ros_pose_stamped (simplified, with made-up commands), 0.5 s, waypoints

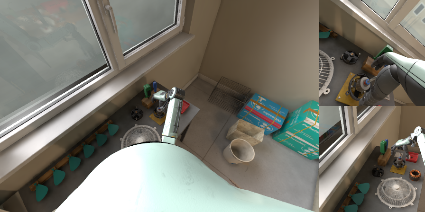R 625 -81 153, 0 0 -100, 84 55 0, 107, tips 20 -7 149, 31 119 150, 8 119 150, -14 48 80. Base. Head -8 56. Camera 101 -9 935, 56 -7 -83, -13 -99 0
pose: {position: {x: 0.6253, y: -0.0810, z: 0.1534}, orientation: {x: 0.474, y: 0.880, z: 0.000, w: 0.001}}
gripper: {position: 0.1070}
thumb: {thumb_x: 0.0197, thumb_y: -0.0073, thumb_z: 0.1488}
index: {index_x: 0.0308, index_y: 0.1187, index_z: 0.1496}
middle: {middle_x: 0.0084, middle_y: 0.1189, middle_z: 0.1496}
ring: {ring_x: -0.0135, ring_y: 0.0485, ring_z: 0.0798}
base: {forward: 0.0000, left: 0.0000, turn_left: 0.000}
head: {pan: -0.132, tilt: 0.976}

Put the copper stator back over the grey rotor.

pose: {position: {x: 0.6065, y: -0.0765, z: 0.1962}, orientation: {x: 0.467, y: 0.884, z: 0.000, w: 0.002}}
gripper: {position: 0.1073}
thumb: {thumb_x: 0.0197, thumb_y: -0.0079, thumb_z: 0.1480}
index: {index_x: 0.0308, index_y: 0.1189, index_z: 0.1496}
middle: {middle_x: 0.0083, middle_y: 0.1191, middle_z: 0.1496}
ring: {ring_x: -0.0135, ring_y: 0.0485, ring_z: 0.0799}
head: {pan: -0.134, tilt: 0.977}
